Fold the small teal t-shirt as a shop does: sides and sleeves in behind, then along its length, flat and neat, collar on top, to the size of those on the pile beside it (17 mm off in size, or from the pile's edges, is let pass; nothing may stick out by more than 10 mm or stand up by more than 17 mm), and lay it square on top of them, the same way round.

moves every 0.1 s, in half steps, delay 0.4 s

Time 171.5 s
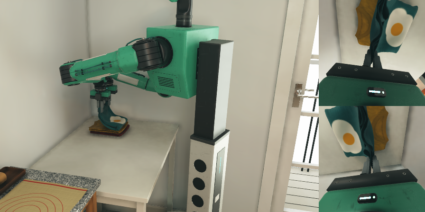C519 R421663732499600501402499519007e513629723 L415663700499600500598501481007e399584611

R488526501497500487500 L486526502497500487500
R488526501497500487500 L487526503497500487500
R490526502497500487500 L490528502497500487500
R490526502499500488500 L491526500499500488500
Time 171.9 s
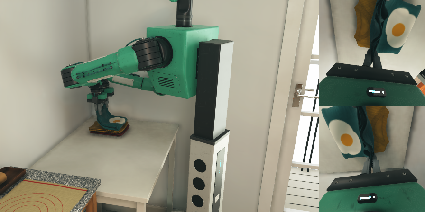C519 R418669733507600499402508519007e506625722 L412668701508600499598492481007e401587612

R491526500499500488500 L491524500499500488500
R492522498499500488500 L493522501499500488500
R493520501498500490500 L493522501498500490500
R496518500499500493500 L494518499497500492500
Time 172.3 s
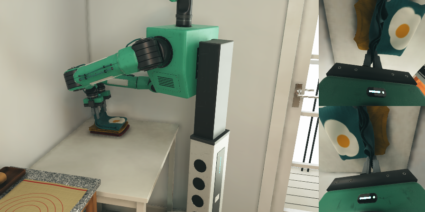C519 R415676734518598496403518519007e496619719 L408675702518598497597482481007e404592614

R498516499499500493500 L498518499499500493500
R500514500499500493500 L500514500498500495500
R500510500 L498510499500500496500
L498504499499500497500
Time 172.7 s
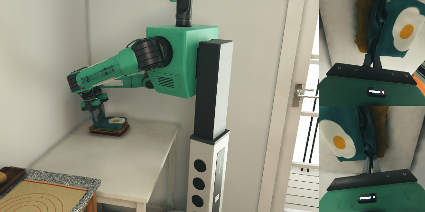C519 R412681734525597495405526518007e489612716 L406680702525597495595474482007e407595617

hold
hold
hold
hold
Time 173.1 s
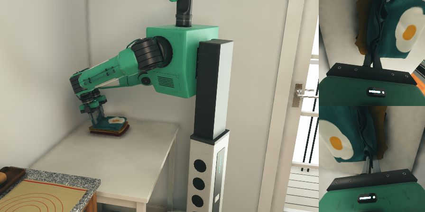C519 R412683734528596495406529518007e484608714 L406683702529596495594471482007e409597619

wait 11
R498500499501500503513 L498500499501500503513
R494500499501500507527 L491500500503500508527
R489500499503500513500 L487500500502500514500
R488498501503500517514 L486500502503500517539
R487498503503500520500 L487500503504500518500
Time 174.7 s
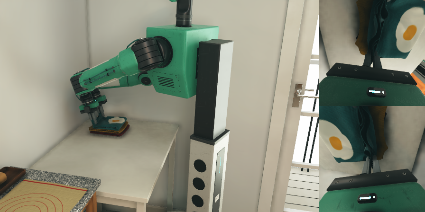C519 R411683734528596495406528518011e484608714 L405683702528596495594471482007e409597619

R487498504503500520506 L486500502503500520540
R486498502504500518500 L486500502504500518535e494488504
R486498502503500515500 L484500501503500515500
R486500502503500513500 L483498503503500513500
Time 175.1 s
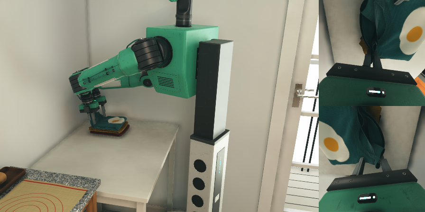C519 R408684735517598497403517519046e488612715 L402683703517598497597482481017e408595618

R486498502502500510500 L485498503502500510500
R486500502501500507500 L486498502501500507500
R486498502501500507497 L484500501501500507497
R486498502 L483500503502500505500
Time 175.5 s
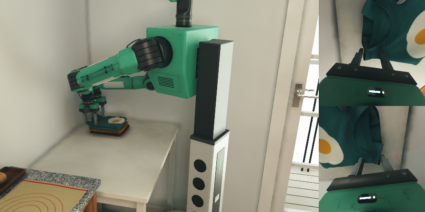C519 R405684736506600499402506519052e492616716 L399684703506600499598494481052e406593618

R487498503502500505500 L486500502502500505500
R487498503 L488498501
R490500502 L490498502
R493500501 L493500501
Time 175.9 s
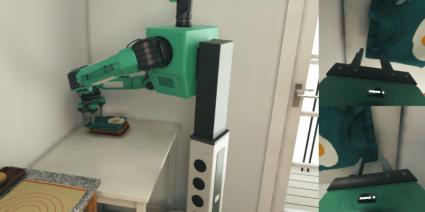C519 R401684736502600500402502519049e490615716 L395684704501600500598499481049e407593618

R496502500 L496502500
L498502499
hold
hold
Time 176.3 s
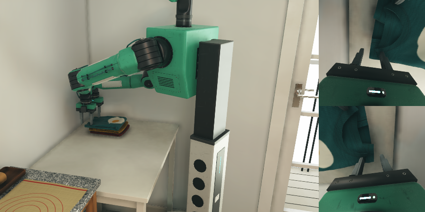C519 R398685737500600500402500519049e488612715 L392684705500600500598500481049e407593619

hold
hold
hold
hold
R504496500
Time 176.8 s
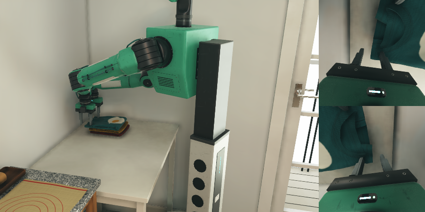C519 R398685737500600500402500519049e487611714 L392685705500600500598500481049e407593620

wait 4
R505482498 L503482499
R505466498 L503468499
R507456499 L505456498
R508454497499500502503 L509454496499500502503
R513452497501500503500 L511450497501500503503
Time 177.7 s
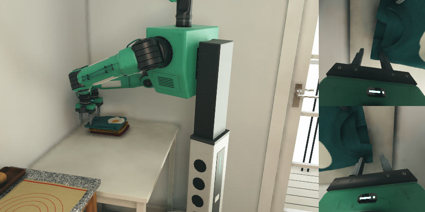C519 R398685737500600500402500519049e487612715 L392685705500600500598500481049e407593619

R518450496500500504500 L516452495500500504500
R527450496501500507500 L525452490501500507500e483470489
R536452496501500507504 L534454490501500507504
R545458496502500505500 L539458486502500505500
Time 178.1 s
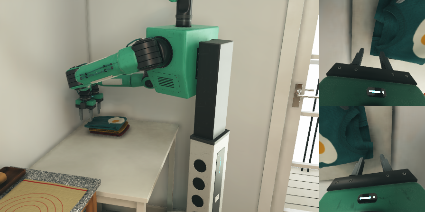C519 R399677737499600500402499519052e490613717 L392677705499600500598501481052e404589617

R548464493502500505500 L546462485502500505500
R548470493500500504500e541530507 L547470483500500504500
R547476492500500504504 L546476485500500504504
R543482495500500504500 L542484488500500504500
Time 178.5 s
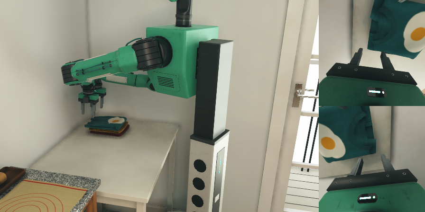C519 R405666736494600501402494519056e501620722 L398666703494600501598506481056e399582612

R538488497 L535488489
R522494496 L520494492
R508496497500500500500 L506496496
L501498498500500500500
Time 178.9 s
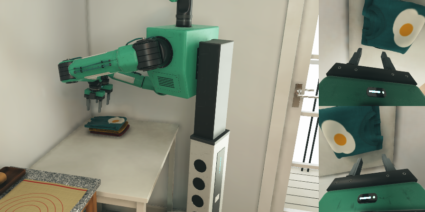C519 R413661735491600502402491519060e508626723 L406661700491600502598509481060e398580610

R501498498
hold
hold
L504498497
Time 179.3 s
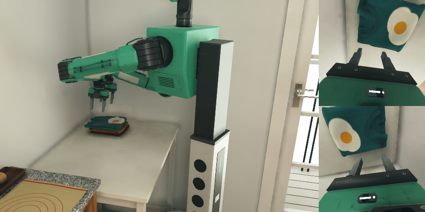C519 R418659735490599502402489519060e513628724 L411659699490599502598510481060e398580610

hold
hold
hold
R513504496 L514504498
R527512491499500497496 L528510498499500497496
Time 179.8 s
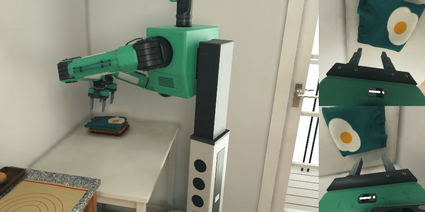C519 R418659734490599502402490519060e513628724 L411659699490599502598510481060e397580610

R539520490498500495500 L541518499498500495500e509510513
R543526490499500493496 L544526498499500493497
R544536489499500493500 L544534498499500493500
R540542487499500493497 L541540499499500493500
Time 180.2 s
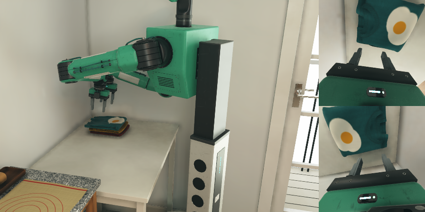C519 R420661734491600502402490519057e515630724 L413661699491600502598509481056e398581610

R533546488499500493500 L535546498499500493500
R524548492499500493500 L528550498499500493497
R516550495499500493500 L519550498
R509548496 L512548499499500497500
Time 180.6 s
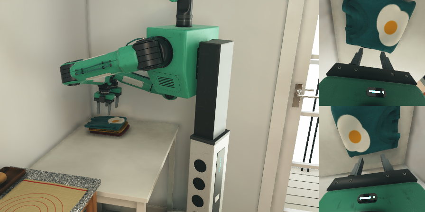C519 R428667732495600501402495519050e520632723 L421666699495600501598505481053e400584612

R505544496 L508544497
R502538496 L505536498
R502522496 L503520499
L501506498
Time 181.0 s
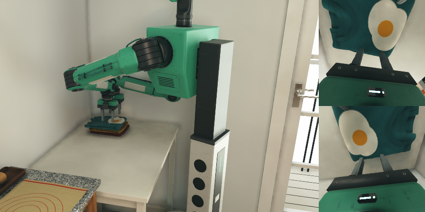C519 R432677730500600500402500519050e524635722 L426677699499600500598501481050e403591613

hold
hold
hold
hold
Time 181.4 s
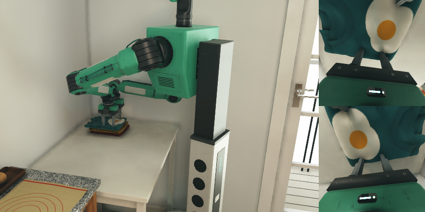C519 R433684730500600500402500519050e525636720 L427684699500600500598500481050e406595614

R500498500
hold
hold
hold
R501500498 L501502498
R501502498 L501504498
R501502498
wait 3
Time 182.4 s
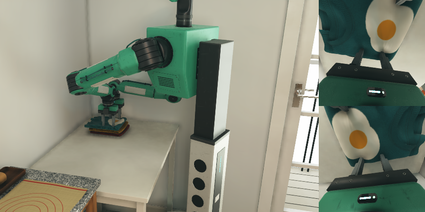C519 R432684730500600500402500519050e525636720 L427684699500600500598500481050e406595614

R501500498 L501502498
R501504498 L501504498
hold
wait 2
R501500498 L501504498
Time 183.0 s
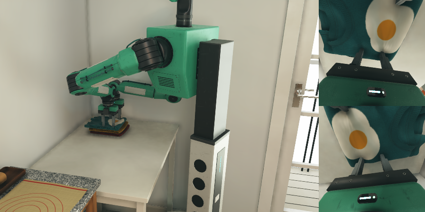C519 R432685730500600500402500519050e525636720 L427685699500600500598500481050e406596614

R501502498 L501506498e502498505
hold
R501502498
hold
hold
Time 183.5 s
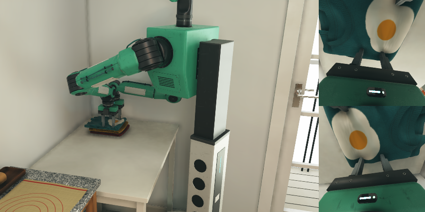C519 R432685730500600500402500519050e525636720 L427685699500600500598500481050e406596614

R500502500
R500504500
R501504498
hold
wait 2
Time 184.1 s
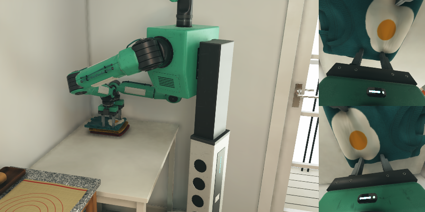C519 R432686730500600500402500519050e524636720 L427685699500600500598500481050e406595615

R503502499
R503500499 L504502497
R505500498 L505502498
R508502497 L506502496
R511502497 L509502496
R511500497 L511502497
R510500498 L511502497
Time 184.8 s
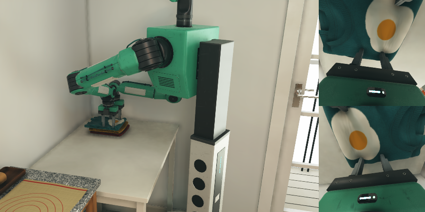C519 R433686730500600500402500519050e525636720 L427685699500600500598500481050e406595615

R510502498 L511502497501500498500
hold
hold
hold
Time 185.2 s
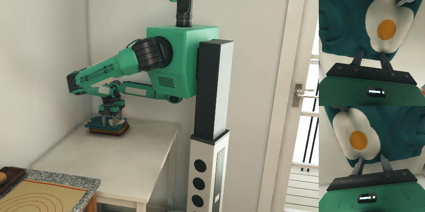C519 R434686730499600500402499519050e526637720 L428685698499600500598501481050e406595615

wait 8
R504488500 L505488498
R507474499 L506474496
R507464499 L508466497
R508464497500500500497e497498501 L507464499501500503497
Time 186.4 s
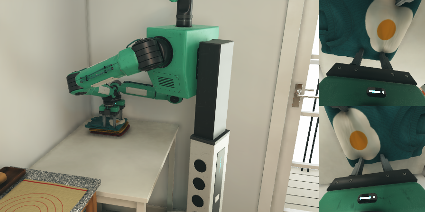C519 R434686729500600500402499519050e527637720 L428685698500600500598500481050e406595614

R506468496501500507500e508504497 L508468497501500507500
R509476496503500513500 L509474496503500513500
R515478497503500517500 L512478495503500517500
R518478496503500520500 L515478497503500520500
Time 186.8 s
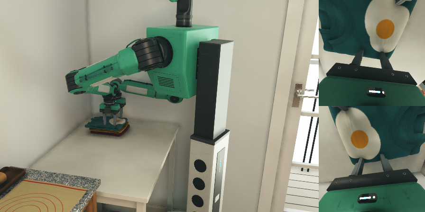C519 R435682730500600500402500519050e527637721 L429681698500600500598500481050e405594614

R522482496503500520500 L522482496505500521500
R525484495503500520497 L526484493505500521497
R528486494504500522500 L526486493504500522500
R526488493504500522500 L526488493503500524500e511490528
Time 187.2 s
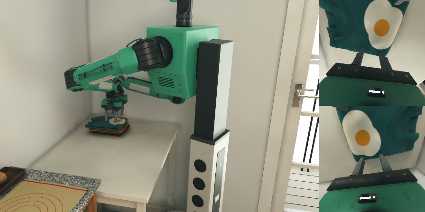C519 R437675729490600502402490519047e535639721 L431675697490600502598510482047e403590615

R526492493504500522500 L525490495503500524500
R523494494504500522500 L523494494504500522500
R523500494504500522500 L522500493504500522500
R521504495504500522500 L519504494504500522500
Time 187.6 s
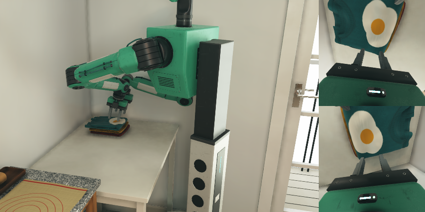C519 R442673728477597504405477518044e544642721 L436672697477597505596524482044e404589617

R518508496504500522500 L519508494503500521500
R516510495504500522500 L518510496503500520500
R516512495503500520500 L516512495503500520500
R513514496504502518497 L514512494504500518497
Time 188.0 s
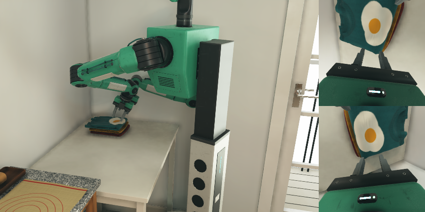C519 R447672727460591508410459517044e561644719 L441671695459591508589542483044e408589624

R513516496503502515500 L513514496503502515500
R512514495503500515500 L510514494502500514500
R509512496503500513500e530502481 L509512496503500513500
R509510496502500510500e522502482 L509510496502500510500
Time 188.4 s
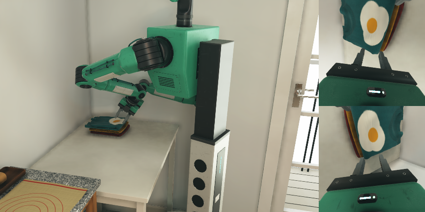C519 R450674726448585510417447516044e570644716 L444673695448585510583553484044e412591628

R506506496501500507500 L506506496502500505500
L502502496501500503500
hold
R499498497
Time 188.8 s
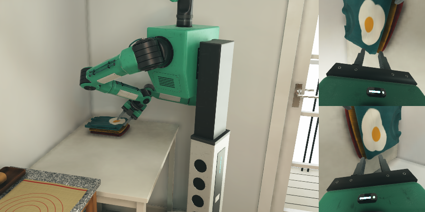C519 R453677726438578512424437515041e579645712 L447677694438578512576563485041e417595632

hold
hold
R500498496
hold
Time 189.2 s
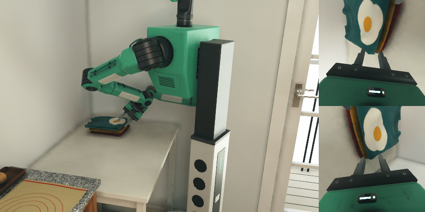C519 R453678726437576512425436515041e580644711 L447678694437577512575564486041e418595633

hold
R499498497
L501498498
hold
R496502498 L496502498
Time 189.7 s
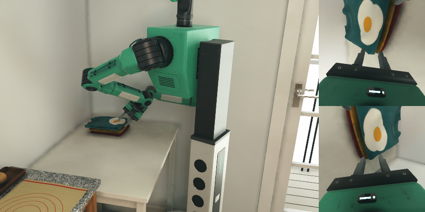C519 R453678725437576512425436515041e580645711 L447678694437577512575564486041e418595633

R489508499 L489508499
R484514501 L484514501
R484516501 L484516501e500500500
R487514503500500500497 L487516500500500500497
R490512502 L488512501
R494508499500500500495 L494508499
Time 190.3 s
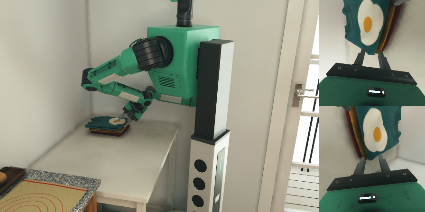C519 R452680726437577512425436515041e578645711 L446679694437577512575564486041e418596632

R499504497 L499504497500500500495
R502502496502500501493 L504504497500500500489
R504502497 L505504498
R506504496500500500493 L505502498500500500492
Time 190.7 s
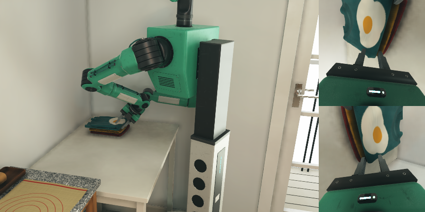C519 R449683726437577512425436515033e576645711 L443682695437577512575564486038e418596632

R506504496 L505502496
R506502496500500500494 L505504496500500500494
R504502497 L505504496
R505502498500500500494 L506502496502500501495
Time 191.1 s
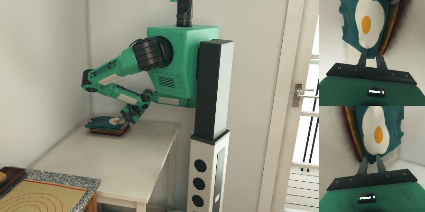C519 R449684726437576512425435514020e576645710 L443683695437577512575564485019e419597632

R506504496 L506502496
R506502496 L506502496
hold
hold
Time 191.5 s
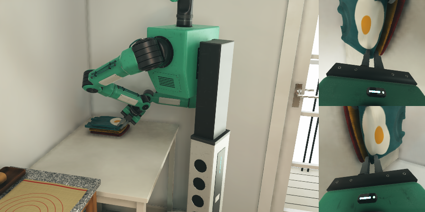C519 R450685726437576512425435515008e577645710 L444684695437576512575564485008e419598632

hold
hold
hold
hold
